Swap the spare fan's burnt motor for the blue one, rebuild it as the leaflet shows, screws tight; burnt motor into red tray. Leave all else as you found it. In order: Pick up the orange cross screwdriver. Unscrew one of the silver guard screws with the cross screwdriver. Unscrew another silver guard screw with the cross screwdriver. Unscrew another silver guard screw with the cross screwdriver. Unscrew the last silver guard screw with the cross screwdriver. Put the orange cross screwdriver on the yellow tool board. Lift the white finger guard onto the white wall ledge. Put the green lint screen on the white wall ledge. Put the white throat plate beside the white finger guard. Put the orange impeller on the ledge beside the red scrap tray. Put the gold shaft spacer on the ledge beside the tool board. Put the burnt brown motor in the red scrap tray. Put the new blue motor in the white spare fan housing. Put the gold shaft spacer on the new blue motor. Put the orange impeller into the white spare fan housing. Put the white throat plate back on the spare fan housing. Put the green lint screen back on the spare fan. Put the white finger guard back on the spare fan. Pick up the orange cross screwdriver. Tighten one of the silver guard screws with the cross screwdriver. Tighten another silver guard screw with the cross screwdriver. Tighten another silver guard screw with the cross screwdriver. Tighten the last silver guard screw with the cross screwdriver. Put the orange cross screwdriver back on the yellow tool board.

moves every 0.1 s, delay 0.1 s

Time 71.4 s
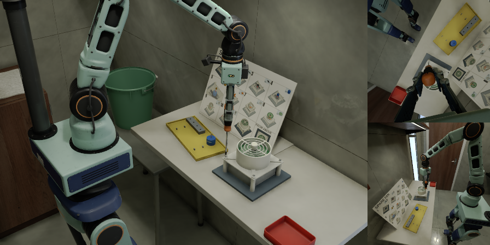C533 R535676541500600500523500597032e462562518

R500499500500555499500
R500500500500555499500
R499500500500555500500
R499500500500556500500
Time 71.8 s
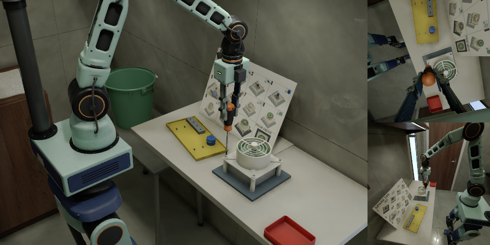C533 R535676541500600500588500548032e461561521

R500500500500556500500
R499500500500555500500e500501502
R500499500500555500500
R500499500500555500500
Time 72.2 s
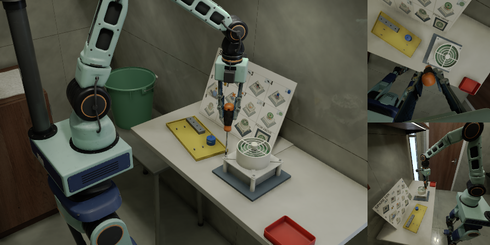C533 R535676541499600500594500466032e461562523

R500500501500555500500
R500500500500551500500
R500500500500532500500
hold
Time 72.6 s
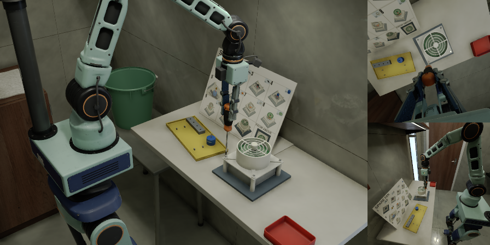C533 R535676541499600500540501408032e460562525

R500500500500502500500
hold
hold
R499503500
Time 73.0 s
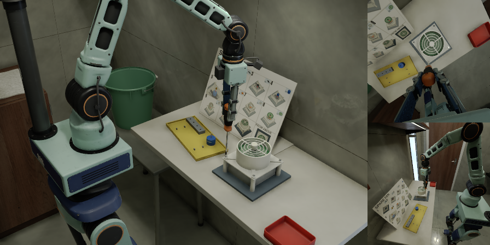C533 R535676541499600500530500405032e460562526

R499507500500496500500
R500506500500476500500
R500502500500454500500
R500502500500445500500
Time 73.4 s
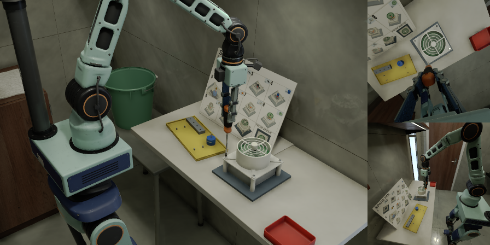C533 R535677541499600500544500410032e461562526

R500502500500443500500
R500502500500442500500
R501502500500442500500
R501502500500442500500
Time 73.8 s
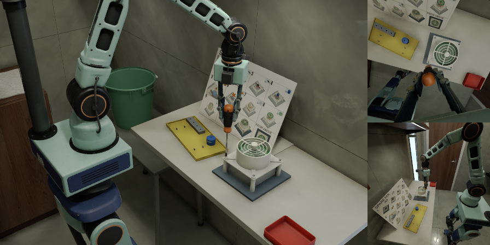C533 R535677541500600499597500474032e461562523

R500502500500441500500
R500502500500442500500
R500502500500443500500
R500502500500442500500
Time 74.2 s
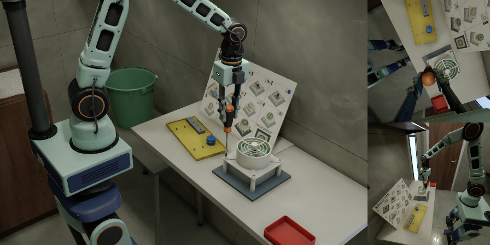C533 R535677541500600500582500558032e462562520

R500502500500442501500
R500502500500442501500
R500502500500442500500
R500502500500442500500
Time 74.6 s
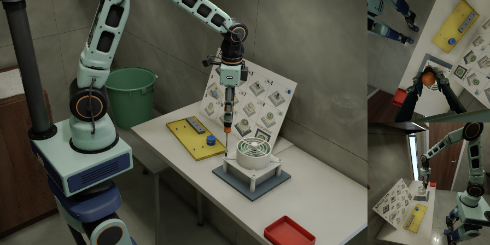C533 R535677541500600501509499600032e463562518

R500502501500442500500
R500502501500443500500
R499502500500442500500
R499502500500442500500
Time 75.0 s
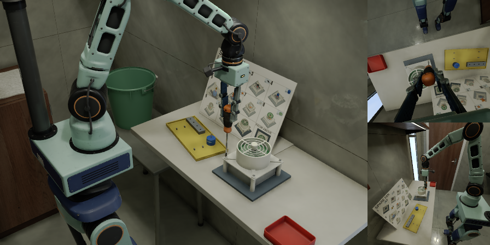C533 R535677541500600501430499571032e464562515

R499502500500442500500
R499502500500442500500
R499502500500446500500e505502490
R500502500500466500500
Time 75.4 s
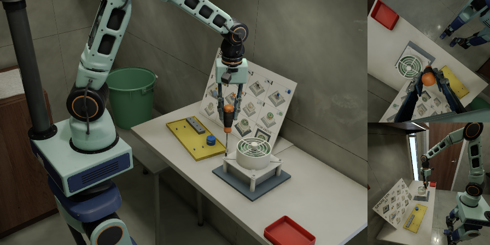C533 R535677541500600501400500492032e464562512

R500502499500488501500
hold
R499502500
R499501500
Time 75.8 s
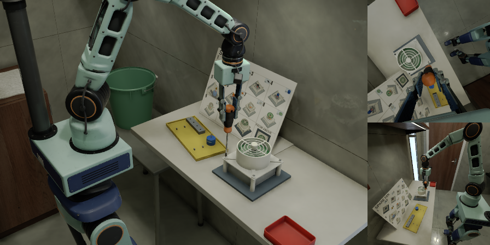C533 R535677541499600501407500462032e466563510

R499497500500502500500
R500492499500507500500
R502491496500526500500
R506494491500546500500
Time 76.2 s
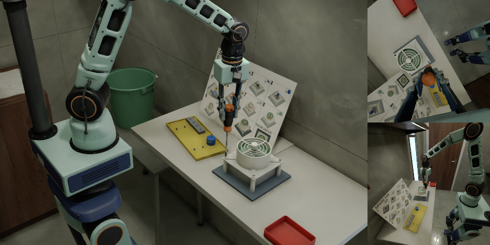C533 R535676541499600501406500467032e464562510

R510497484500554500500
R514498478500555500500
R517499474500556500500
R520499472500555500500
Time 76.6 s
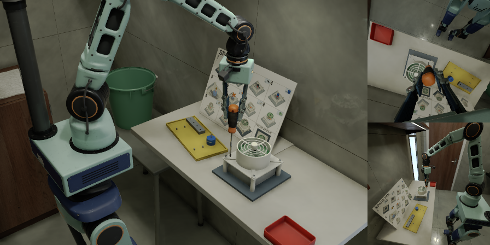C533 R539674535500600501409499542032e464562511

R522500472500555500500
R524501473500556500500
R523502476499556499500
R520502480499555499500
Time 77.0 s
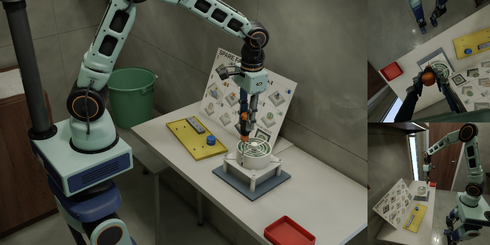C533 R549674522500600501472499596032e470565512

R515502486500555499500
R510502491500556499500
R505501495500556500500
R501500499500555500500
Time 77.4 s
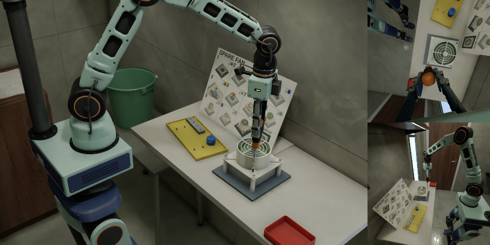C533 R556675516500600500553499584032e475568514

R499500500500556500500
R499501500500556500500
R499501500500556500500
R500501500500555500500e501501508
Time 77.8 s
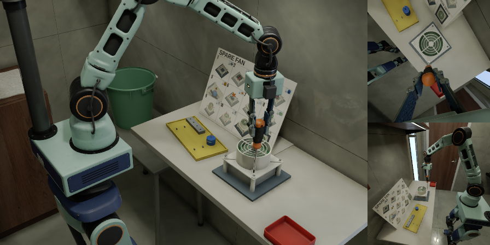C533 R556676515500600500599500516032e476568519

R500501500499555500500
R500501500499556500500
R500501501500556499500
R499501500500555499500
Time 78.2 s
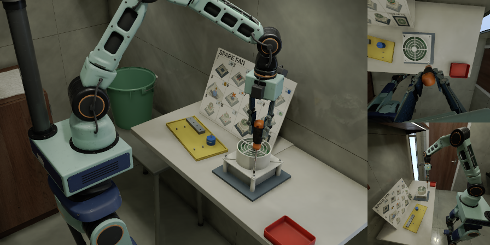C533 R556676515499600500577500436032e476569524

R499501500500555500500
R500501501500552500500
R500500501500532500500
R500500500500511500500
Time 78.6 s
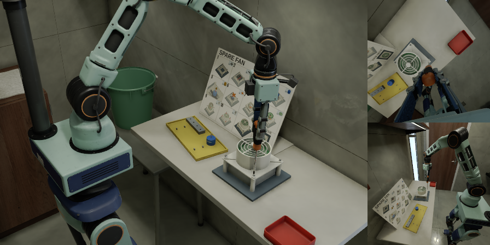C533 R556677516499600500505500400032e477571529

R500500499
hold
hold
hold
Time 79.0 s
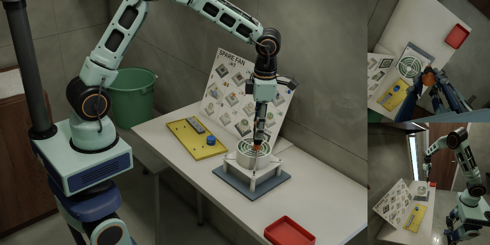C533 R556677515499600500495500400032e477571530

hold
hold
hold
R500501500
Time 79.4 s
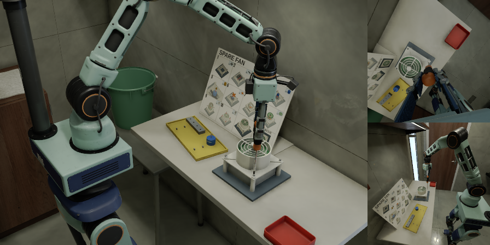C533 R556677515499600500495500400032e477571530

R500503501
R500504501
R500503500
R500502500
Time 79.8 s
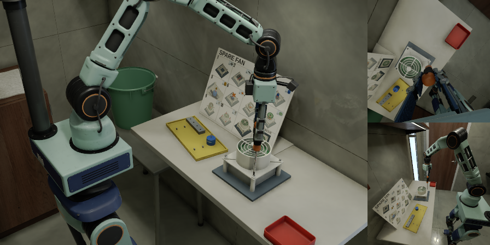C533 R556678516499600500495500400032e477571530

R500502500
hold
hold
hold
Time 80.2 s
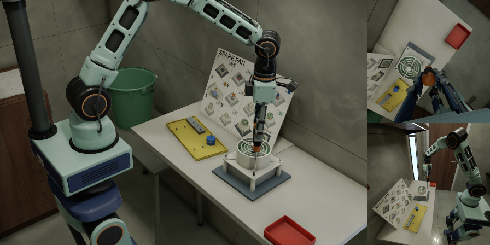C533 R556678516500600500495500400032e477571530

R501502500500475501500
R501503499500450501500
R500503499500442500500
R500503499501441500500
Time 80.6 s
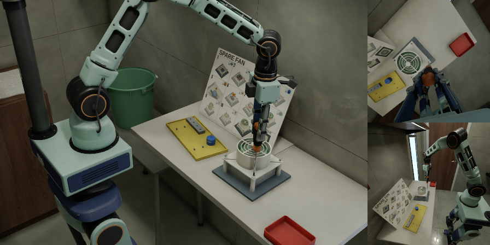C533 R556678516499600500531500405032e478571528

R500502499500440500500
R500502500500441501500
R500502500500441500500e500498483
R500502500500441501500
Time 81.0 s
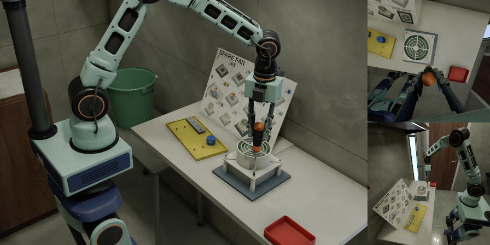C533 R556678516500600499594500465032e477569522

R501502499501441501500
R501502500501441501500
R500502500500440500500
R499502500500441500500
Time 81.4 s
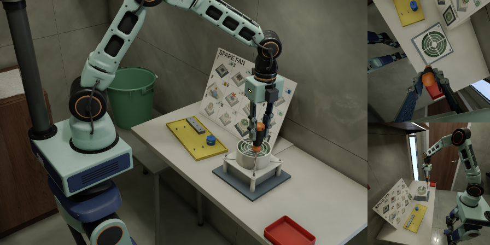C533 R556678515500600500586500551032e477569516

R500502500500441500500
R500501500500446501500
R500498500500469501500
R500494500500498500500
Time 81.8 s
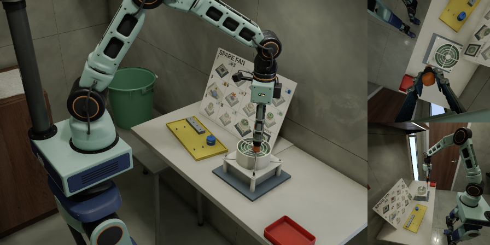C533 R556678516500600500516500599032e477568511

R500494500500527500500
R500497500500548500500
R500500500500555500500
R500500500500556500500
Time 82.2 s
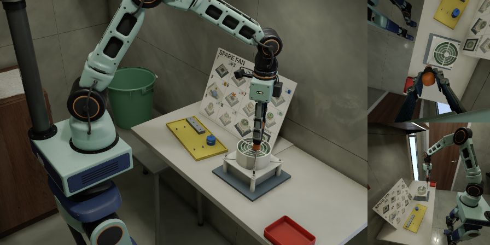C533 R556677516500600500547500588032e476568513

R500500499500558500500
R500500500500557500500
R499500500500557500500e500501509
R499500500499558500500
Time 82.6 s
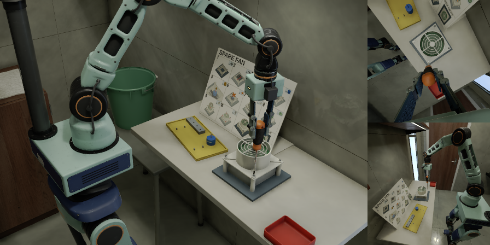C533 R556677515500600500598500522032e477569518

R499500500499558500500
R500500501500557500500
R500499500500557499500
R500499500500557499500
